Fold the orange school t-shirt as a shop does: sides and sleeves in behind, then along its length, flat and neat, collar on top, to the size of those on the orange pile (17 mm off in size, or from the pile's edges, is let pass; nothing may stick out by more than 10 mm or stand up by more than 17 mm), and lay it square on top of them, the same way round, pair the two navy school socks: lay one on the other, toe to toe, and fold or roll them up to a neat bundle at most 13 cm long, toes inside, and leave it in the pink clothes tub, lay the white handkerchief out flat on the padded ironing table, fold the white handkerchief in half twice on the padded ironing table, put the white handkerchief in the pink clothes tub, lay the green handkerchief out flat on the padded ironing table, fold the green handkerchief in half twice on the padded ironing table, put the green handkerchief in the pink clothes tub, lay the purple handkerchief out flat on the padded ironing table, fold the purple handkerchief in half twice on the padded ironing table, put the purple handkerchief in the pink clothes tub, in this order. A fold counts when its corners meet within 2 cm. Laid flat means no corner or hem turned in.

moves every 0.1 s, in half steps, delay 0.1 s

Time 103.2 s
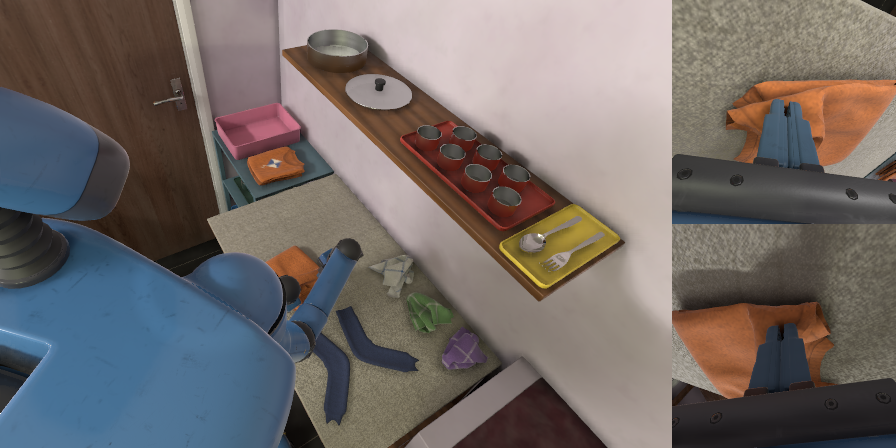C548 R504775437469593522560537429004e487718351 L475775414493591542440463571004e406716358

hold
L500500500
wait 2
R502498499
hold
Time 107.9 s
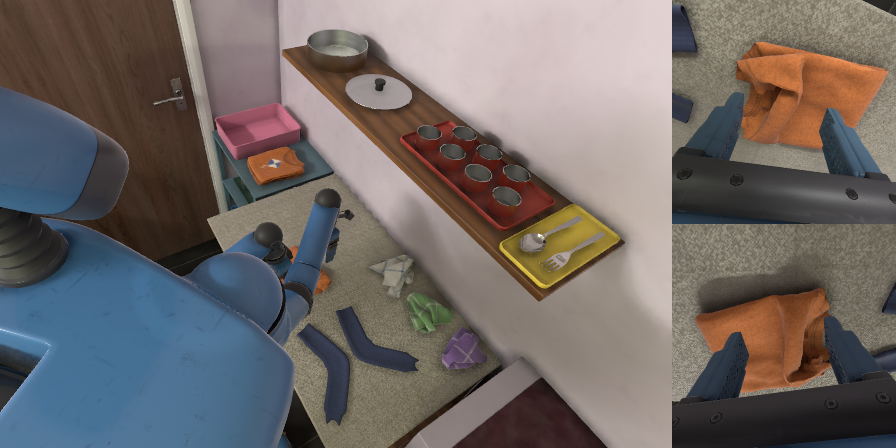C548 R503754445496600496565500424067e485707371 L474754418512599511435499576067e403715368

R526534471500500500489 L531534469498500500489
R524534471 L531534469
R521534472 L528532470498500501500
R515520483 L516520479
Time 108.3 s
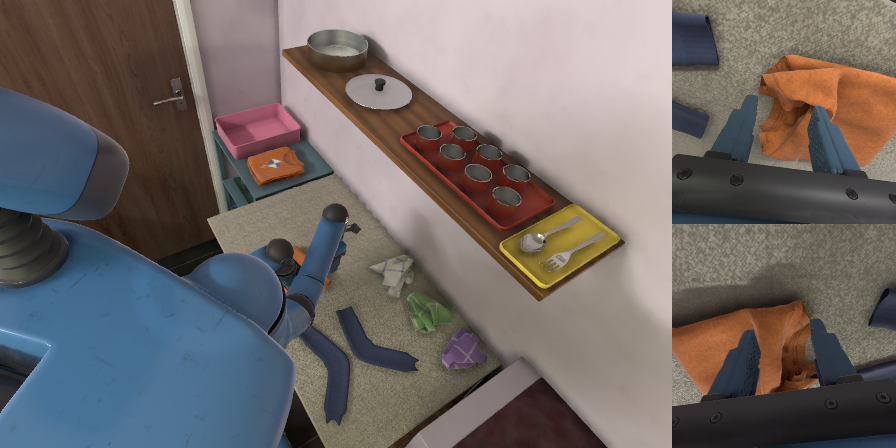C548 R509762438496600496565500424050e486711365 L481762411511599510435500576050e406714365

hold
L500500500
hold
hold
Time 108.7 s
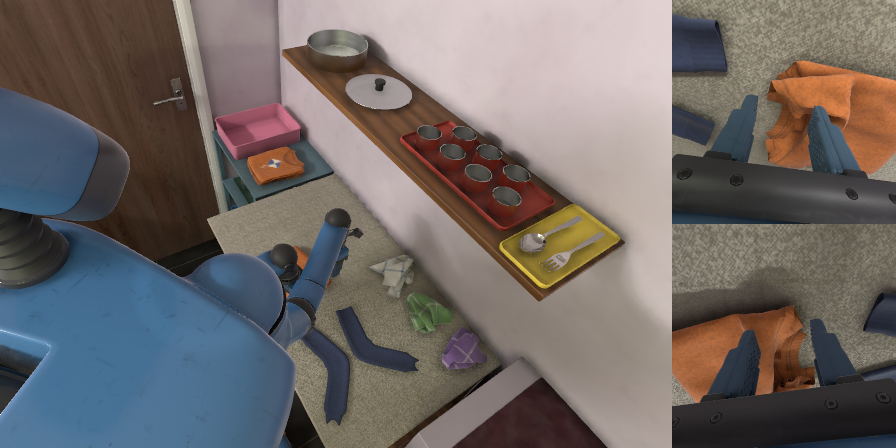C548 R510764437496600496565500424050e487712364 L482764410510599509435500576050e407713365

hold
R499510496501502502496 L506510500502500499496
R500522492501502502492 L514520501504500499492
R501526490501500502500 L516524502506500500500
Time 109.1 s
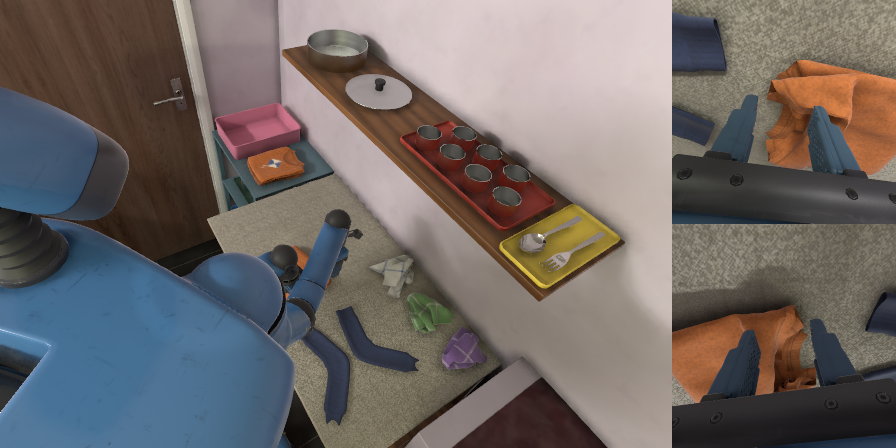C548 R510766436495600497564501424050e487712363 L483766410511599510435500576050e407713364

R502524490501500504489 L516524504507500498488
R502524490501500504500 L516524504505500497500
R501524490501500504496 L516524502504500499496
R501524490501500504500 L514524501506500500500
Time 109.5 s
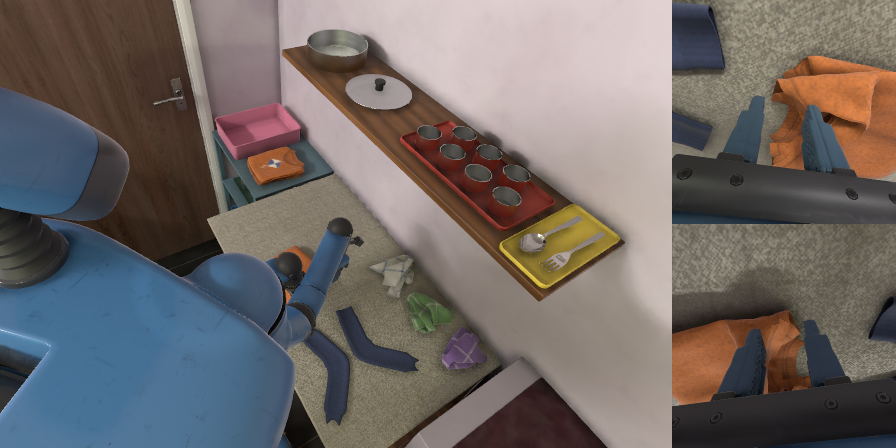C548 R510771434492600498565503424035e487713361 L487771411512598514435497576034e409712364

R502524492 L514524501507500498500
R501528494501500502500 L508526500
R499530498 L502528500
R498530500 L500528502
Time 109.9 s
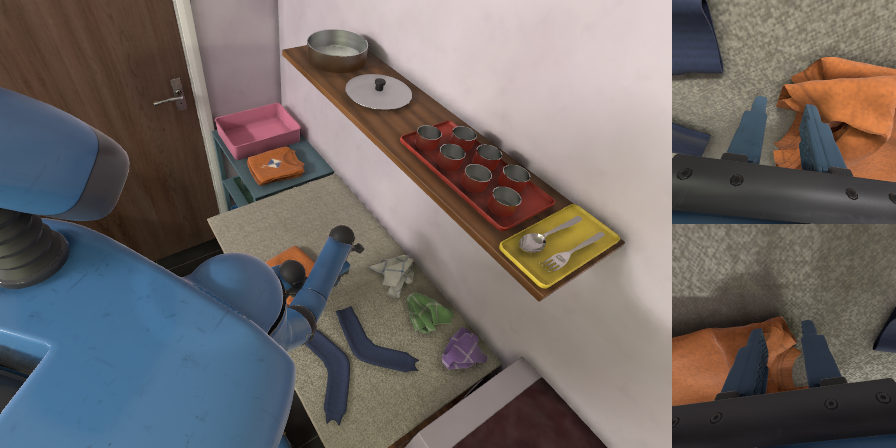C548 R510777433489599498564506424035e488714360 L489777411513598517435495576034e411711364

R500528502500500498494 L500526502500500500494
R498518501 L498516501
R497506503500500500488 L496504501500500500489
R497504503 L495504503
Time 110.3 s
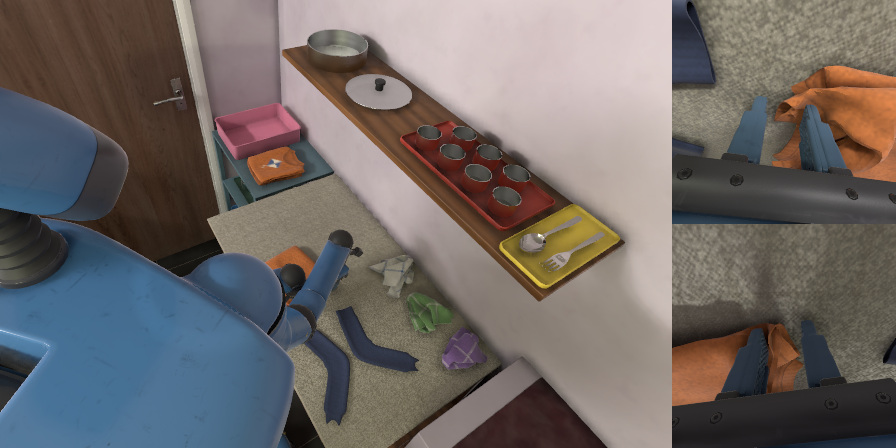C548 R510782433490599499564505424028e488713360 L489781411513598518435495576034e412711365

R497504503500500500494 L497504505500500500484
R497504503 L497502503
R498504501500500500494 L497502503498500500493
R498504501 L497504503
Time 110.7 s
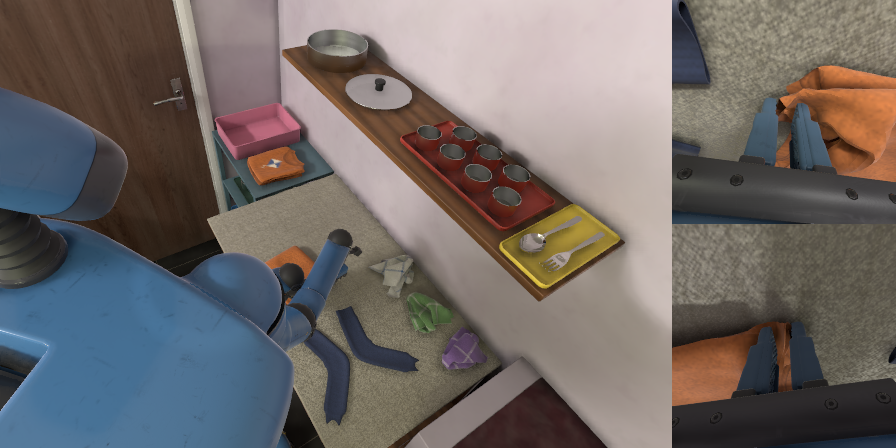C548 R509782434489599499564506424012e488713361 L488781412513598518435495576012e411711365

R497504503499500498496 L495504503500500500497
R497504503 L495504505
R497506503 L495504505500502500495
R495506503 L495504503
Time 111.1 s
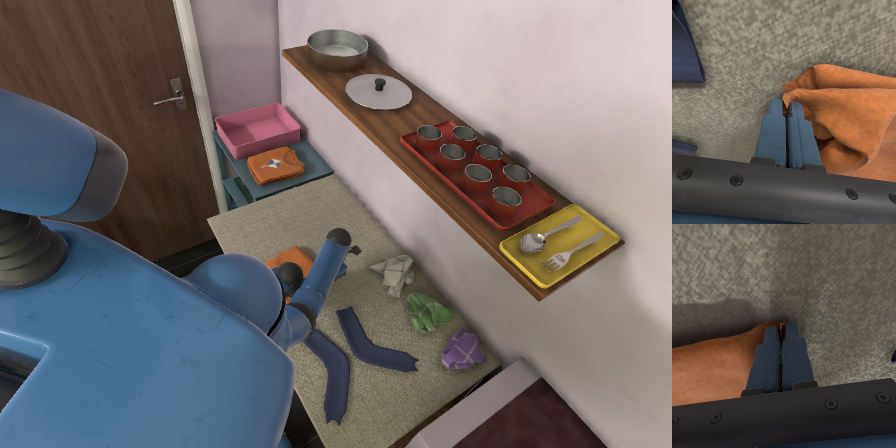C548 R509782435490600499564505424007e487713362 L488781413513598518435495576002e411711365

R495504503500500500495 L495504503
hold
R498506501
hold
hold
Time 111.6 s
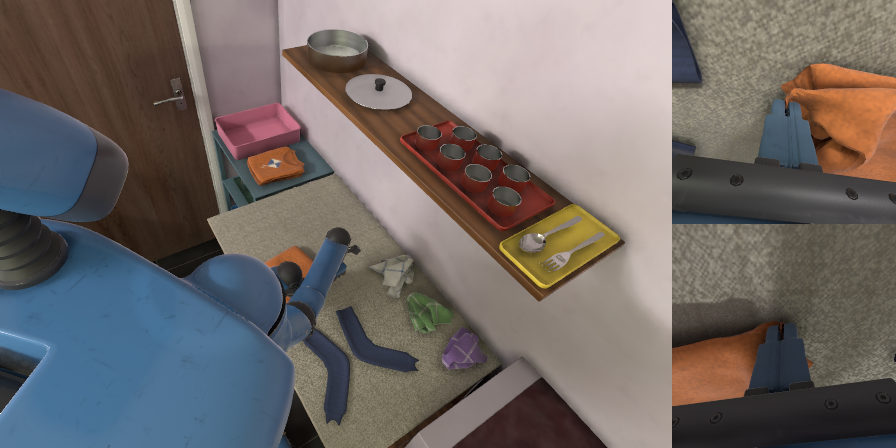C548 R508782435490600499565505424004e487713362 L487781413513598518435495576002e410712365

R497490503 L491488504500498502500
R496474507 L483474504
R496466509 L483466504498500501500
R496462507502500499500 L481466501
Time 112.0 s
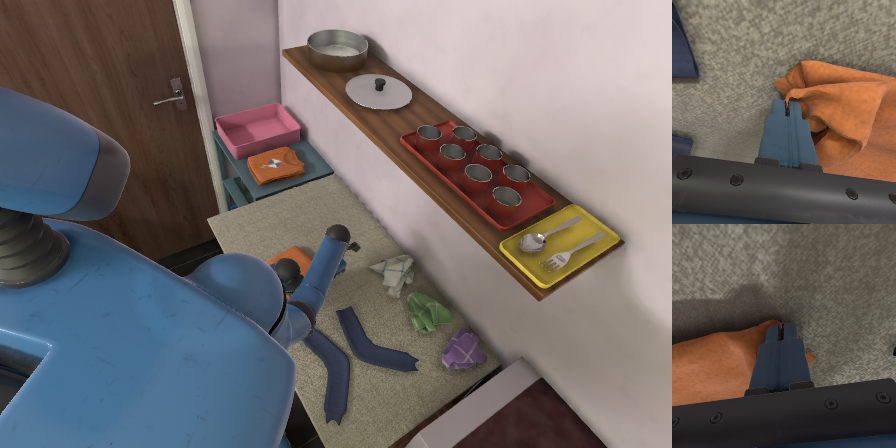C548 R508778437490600499565505424004e487713362 L485778414512598517435495576002e409713365

R497460505 L483464502
R497462505 L484466500500500502500
R497466512500500498500 L481468501497500503500
R497472514 L479472503497500503500
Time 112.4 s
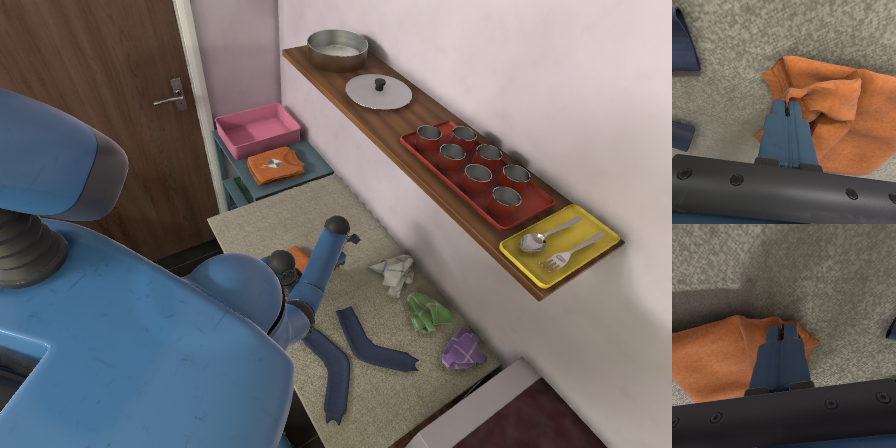C548 R507770438491600500565506424004e486712362 L481770414512598516435495576002e406714364

R496472516500500498500 L477472502
R494472515 L477472500497500503500
R495472513502500499500 L477472500
R495472513 L477472500499500504500
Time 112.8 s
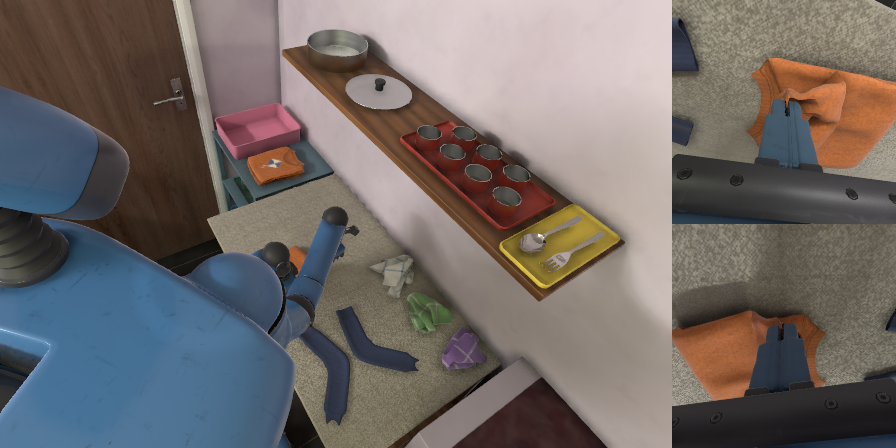C548 R506764442493600501565505424004e486711365 L476763414510599514435495576002e403716364

R495472513502500499500 L477472500499498504500
R497474514 L479474501497498503500
R498484510 L487484501498500501500
L496496501
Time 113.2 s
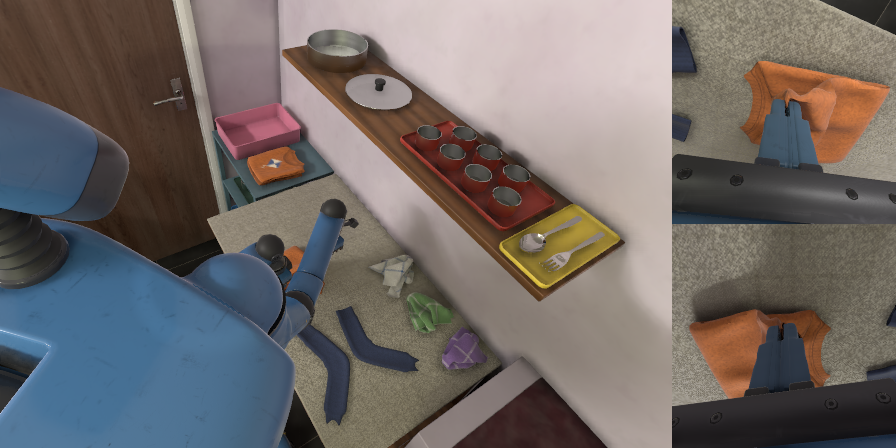C548 R505758445494600502565506424004e486710367 L471758415507599513435495576002e402716364

hold
R500500498
hold
hold
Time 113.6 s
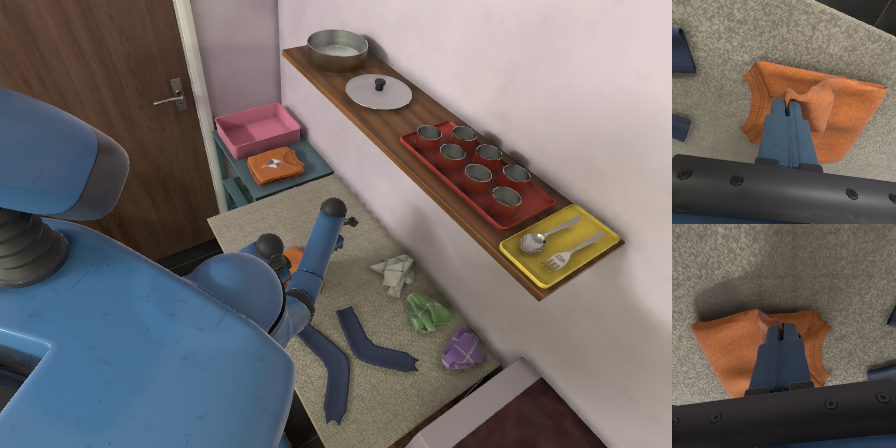C548 R505758445493600502565506424004e486709367 L471758415507599513435495576002e401716364

R497490505499500498500 L490490499498500500500
R495480511499500496500 L479480501
R493476513499500496500 L475476500496500499500
R493476513499500496500 L477478500494500500500
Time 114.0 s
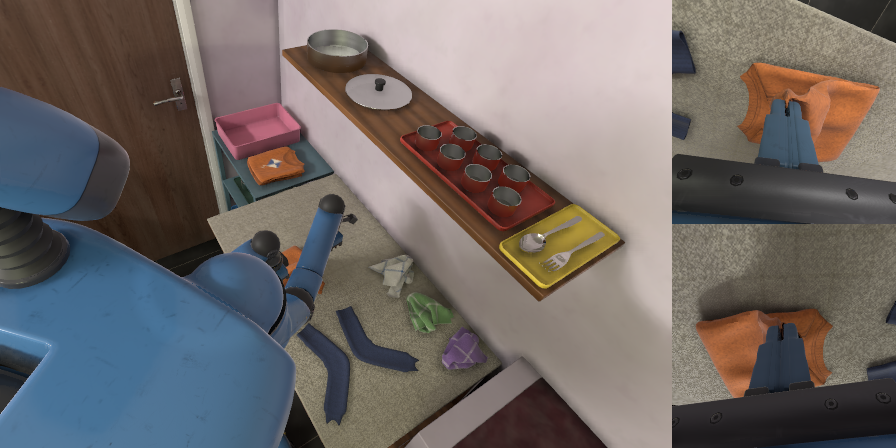C548 R504755446495600501565504424004e486708369 L468755415508599512435496576002e400717364

R495476513499500496500 L477478502
R495478513499500496500 L477478500496500501500
R495478513 L477478500496500499500
R495476513499500498500 L477476500496500499500
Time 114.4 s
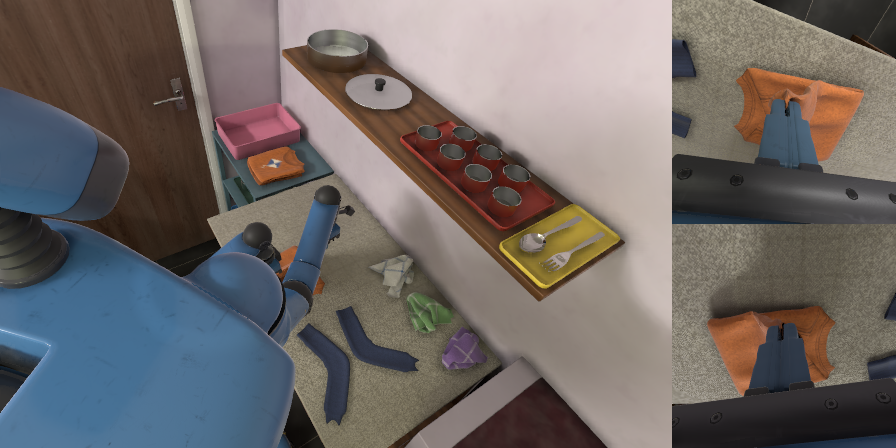C548 R503750449499600501565501424004e485706372 L463750415508599508435499576002e398718365

R493478511499500496500 L478478498
R493480511503500497500 L478482497
R495480511 L478484497
R496480509502500499500 L481484495
